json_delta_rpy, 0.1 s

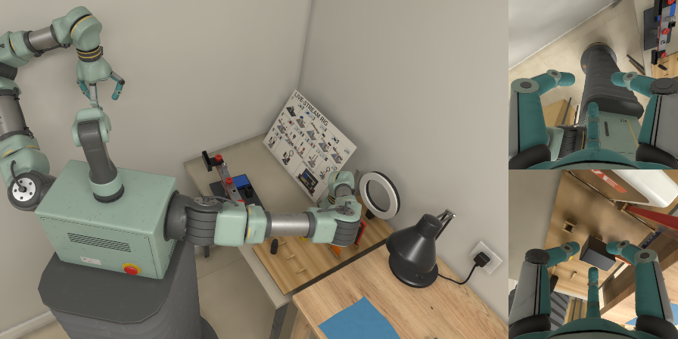R 405 -585 108, 0 0 -100, -78 -63 0, 47, tips 0 -31 146, 27 15 147, -27 16 146. L 363 169 571, -1 0 -100, 69 -72 -1, 59, tips 0 38 139, 32 -19 139, -32 -19 139. Base. Camera -520 -392 1340, 68 7 -73, 17 -98 6

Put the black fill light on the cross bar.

{"right": {"grip": 0.29, "thumb": {"thumb_x": 0.0, "thumb_y": 4.5, "thumb_z": 0.1}, "index": {"index_x": -4.7, "index_y": -2.8, "index_z": 0.7}, "middle": {"middle_x": 4.1, "middle_y": -2.1, "middle_z": 0.1}}}
